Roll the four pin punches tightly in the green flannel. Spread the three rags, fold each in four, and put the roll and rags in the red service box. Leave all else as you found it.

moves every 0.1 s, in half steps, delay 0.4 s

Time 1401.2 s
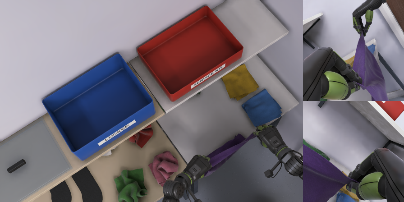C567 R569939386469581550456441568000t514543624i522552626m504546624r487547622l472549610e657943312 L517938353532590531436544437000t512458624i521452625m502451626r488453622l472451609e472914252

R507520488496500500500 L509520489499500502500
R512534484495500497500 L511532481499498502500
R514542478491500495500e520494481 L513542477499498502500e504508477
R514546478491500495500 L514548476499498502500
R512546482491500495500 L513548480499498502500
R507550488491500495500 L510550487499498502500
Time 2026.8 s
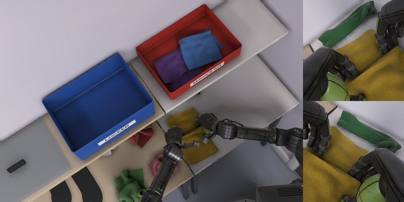C567 R512978405478597493448494585038t515518624i521569626m504571625r487569622l472572609e612943379 L490977397521597510523505403036t515482624i521431626m504430625r487429622l472429609e457913299

Rt500506500i500493500m500495500r500494500l500495500 Lt499495500i500506500m500505500r500505500l500505500
Rt500506500i500493499m500495500r500494500l500495500 Lt499495500i500506500m500505500r500505500l500505500
Rt500506500i500493499m500496500r500494500l500494500 Lt499494500i500506500m500505500r500505500l500505500
Rt500506500i500493499m500496500r500494500l500494500 Lt499494500i500506500m500505500r500505500l500505500
R504508497t500507499m500496500r500494500l500494500 Lt500494500i500507499m500505500r500505500l500505500
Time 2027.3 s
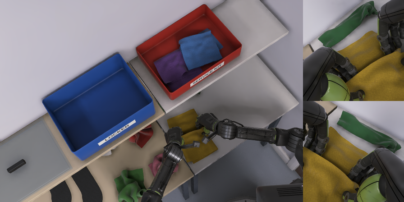C567 R512978405477597493448494585021t515525625i521559626m504564625r487559622l472563609e612943379 L490977397521597510523505403021t516475624i521440626m504438625r487438621l472438609e457913299

Rt500507500i500496499m500496501r500495500l500494500 Lt500494500i500507498m500505500r500505500l501505500
Rt500507500i500497499m500496501l501495500 L500506496t500493499m500505500r500505500l501505500
R504508497t500507499m499500500 Lt500497499m500505500r500505500
R504508497t500511497i499494498m500497499 Lm500505500r500505500
Rt502523492i498487495m500493497 L499506497t499495499i499502499m500501499l500501500
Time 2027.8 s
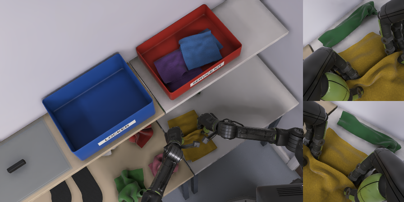C567 R512978406477597493448494585006t515532625i521550625m504558625r487550622l472554609e612943379 L490977397521597510522506403008t515469625i521448626m504445625r487445621l472446609e457913299

Rt503532485i497482491m500490496 Lt500483495i498507497m500502498
Rt504534484i497481491 Lt502472490i498513495m500505497
Lt503466485i498518492m500507496
hold
Lt503467485i498518492m501508496
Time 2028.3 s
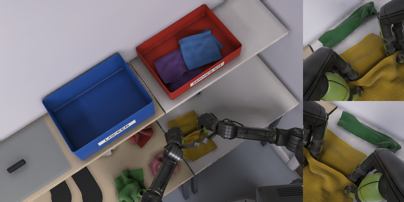C567 R512978406477597493448494585003t515535625i522550625m504556625r487547622l473549609e612943379 L490977397521597510522506403004t516469625i522450625m504450626r487452622l473450609e457913299

hold
L497506496500498500500i498519491m502509496
R504506497500500500500 Lt504466485
hold
L500506496500500500500
R503508499
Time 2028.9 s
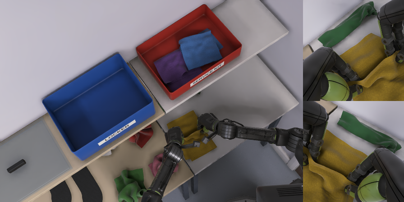C567 R512978405477597492448495585000t515536625i522550626m503553624r487547622l473549609e612943379 L490977397521597510523505403000t515465625i520450625m504450625r487453622l473451609e457913299

R503508499501500498500
L499506497502500501500
R504506497502500501500
hold
L499504497501500503500
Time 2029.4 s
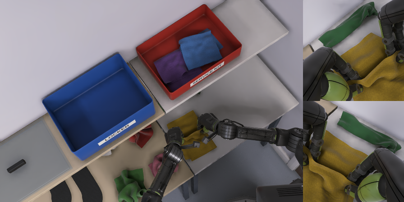C567 R512978405477597493448494585000t515536625i522550626m503553624r487547621l473549609e612943379 L490977396521597511523506403000t516464625i522449626m506449626r487453622l473451609e457913298

R503508499503502499500
L500506496502498501500
R505506498503500499500 L499506497503498502500
R505506498503500502500 L499504497503500502500
R503506499503500502500m501493497 L499504497503500502500
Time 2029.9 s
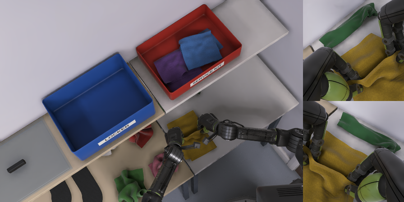C567 R512978405476597494448492585000t515536625i522550626m503553624r487547622l473549609e612943379 L490977396520597513522508403000t516464625i522449626m506449626r487453622l473451609e457914298

R503508499504500500500 L499506497503500502500
R503506499504500500500 L497506496503500502500
R503506499504500500500
L499504497502498501500
hold
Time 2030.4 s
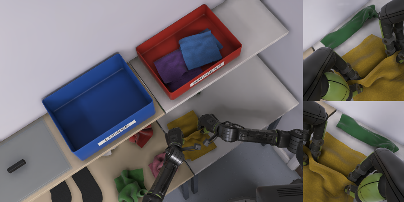C567 R512978405475597497448489585000t515536625i522550626m503553624r487547622l473549609e613944378 L490977396519597516523511403000t516464625i522449626m506449626r487453622l473451609e457915296

L499506497
hold
hold
R504506500
hold
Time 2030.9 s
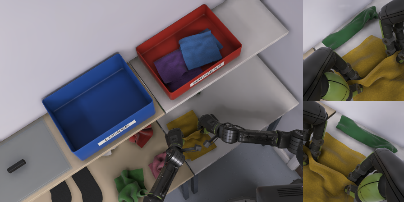C567 R512978405474597500448486584000t515536625i522550626m504553625r487547622l473549609e614945377 L490977396518597518523514404000t516464625i522449626m506449626r487453622l473451609e457916295

hold
R504498500 L499496497
R504488500 L500488496
R504472500 L502474497m499510495
R507460499500498500500t502526489i497484493m501495498 L505462496
R510456499500496500500t501518494i498488496m500497499 L506458494502496501500
R510456499502496501500 L507458495
R512460500502496501500i497489496 L512460495500494500500i497520491
R515462502500494500500t501521492i497488495 L515462494500494500500
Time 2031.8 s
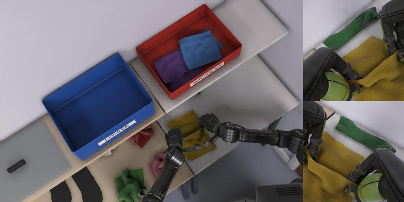C567 R512976405475597500448486584000t515536625i522550626m504553625r487547622l473549609e614944378 L490974396518597518523513404000t516464625i522449626m505449626r487453622l473451609e456915295

R517462503500492500500t502524491i497486494m501495498 L516462495502494501500
R520462502503492502500t503527489i498484493m501495497 L519462495503492502500t503466484
R521464503504492500500t504530487i499482492m501494497 L524464495503490502500e501492510
R524466502504492500500t505532485i500480491m500493496 L524466493503490504500
R526468503503490502500t506533484i500479490 L526468494503492504500
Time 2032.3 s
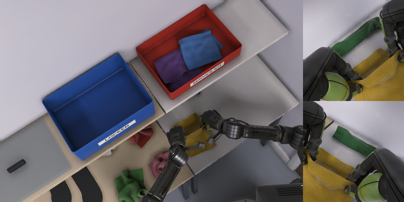C567 R515965405474597499445486582000t515536625i522550626m504553625r487547622l473549609e616941381 L493964395517597519527514405000t516464625i522449626m503450626r487453622l473451609e455913295

R526470503505490503500 L528472495505492503500
R523474504505492503500e530482512 L525476496505492503500
R518482501e522484510 L519484495
R509490500502498501500 L509490496502498501500
hold
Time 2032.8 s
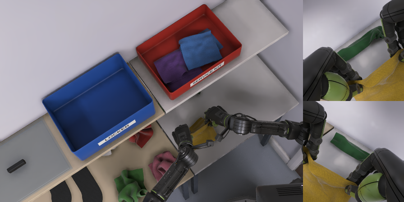C567 R520956406473596500439483577000t514537625i520551626m504553625r487547622l473549609e622937385 L498955394514596523534517408000t516464625i522449626m503450626r487453622l473451609e455911297

hold
R501498498
hold
R501494498 L501494498
R501484498e500486500 L501484498e499482502
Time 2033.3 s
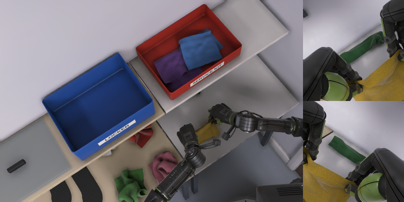C567 R524952407471596502436479574000t515537625i522551626m503553625r487547622l473549609e627934386 L503951394511596527538521410000t516464625i522449626m503450626r487453622l473451609e457912299

R501466498e500468500 L499466497e499466502
R501452498t503528488i497483492m501494497e499458502 L499452497500500500500e500456500
R501450498t501519493i497487495m501497499e496456503 L499450497e499456502
R501452498e497458501 L499452497e499458502
R501460498t502522492i499485494m501496498e500460500 L499460497e500460500
